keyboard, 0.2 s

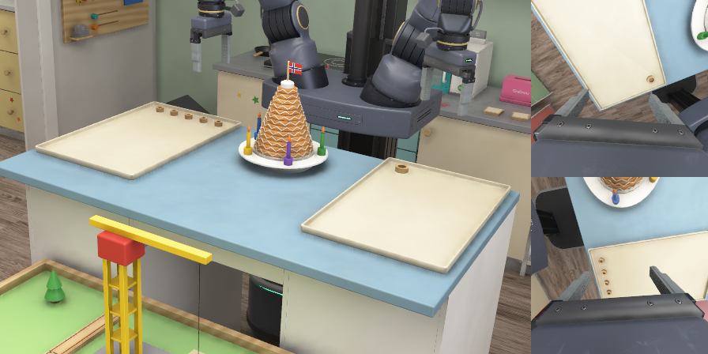R -114 505 1942, 2 100 -2, -56 0 -83, 108. L 410 486 1622, 0 100 0, -49 0 87, 110. Base. Camera 704, 2 39 92, 100 -5 0

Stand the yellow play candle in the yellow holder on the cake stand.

R> a14 r5 w26 e4 j1
